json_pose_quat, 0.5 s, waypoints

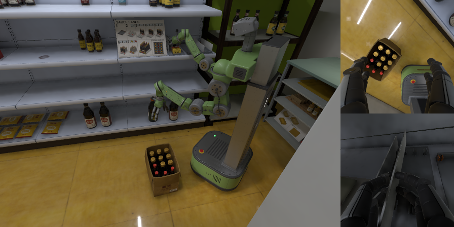R 815 -261 958, 79 -29 -54, -44 -89 -15, 0, tips 18 -12 147, 18 3 142, -18 2 142, -18 -12 147. L 485 288 587, 0 0 -100, -1 -100 0, 126, tips 19 74 147, 18 -74 147, -18 -74 147, -18 74 147. Base. Camera -294 1176 1489, 48 -63 -60, -78 -62 3
{"right": {"position": [0.815, -0.261, 0.958], "rotation": [0.041, 0.846, -0.235, 0.477], "gripper": 0.000, "thumb": [0.018, -0.012, 0.147], "index": [0.018, 0.003, 0.142], "middle": [-0.018, 0.002, 0.142], "ring": [-0.018, -0.012, 0.147]}, "left": {"position": [0.485, 0.288, 0.587], "rotation": [0.001, -1.000, 0.003, 0.000], "gripper": 0.126, "thumb": [0.019, 0.074, 0.147], "index": [0.018, -0.074, 0.147], "middle": [-0.018, -0.074, 0.147], "ring": [-0.018, 0.074, 0.147]}, "base": [0.000, 0.000, 0.000]}

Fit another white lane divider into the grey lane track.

{"right": {"position": [0.814, -0.261, 0.975], "rotation": [0.048, 0.836, -0.228, 0.496], "thumb": [0.020, -0.003, 0.144], "index": [0.018, -0.002, 0.140], "middle": [-0.018, 0.000, 0.140], "ring": [-0.018, -0.003, 0.144]}, "left": {"rotation": [0.000, -1.000, 0.003, 0.000], "thumb": [0.019, 0.075, 0.147]}}
